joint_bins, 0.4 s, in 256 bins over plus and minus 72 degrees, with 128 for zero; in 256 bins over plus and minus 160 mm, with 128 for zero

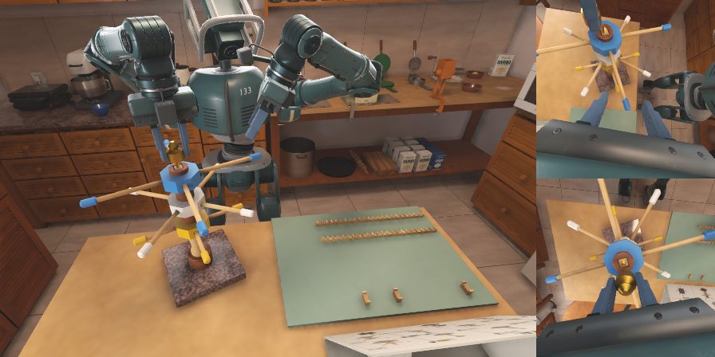R joints 134 9 -123 56 -43 98 -161, 525 -94 386, 0 0 -100, -32 95 0, 33. L joints 114 33 -80 82 -52 92 -38, 452 70 398, -7 -49 -87, -99 13 0, 58. Torso joints 438. Base. Camera 1039 55 655, -82 6 -56, 10 100 -3

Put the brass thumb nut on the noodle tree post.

129 137 134 144 123 125 136 1 128 128 128 128 128 128 128 135 128 128 128 128
